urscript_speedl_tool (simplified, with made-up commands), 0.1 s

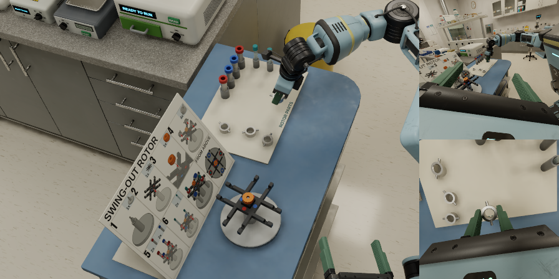R 65 1315 1101, -28 95 10, 36 1 93, 33. L 172 1070 483, -10 7 99, 93 37 7, 110. Base. Camera 2296, -9 81 58, 99 11 0

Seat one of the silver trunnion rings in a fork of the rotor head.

right: speedl(in_tool([-0.023, -0.225, -0.062, -0.03, -0.02, 0.15]), a=5)
right: rq_move(197)
left: speedl(in_tool([0.000, 0.000, 0.000, 0.00, 0.00, 0.00]), a=5)
left: rq_move(0)
set_base([0.000, 0.000, 0.00])
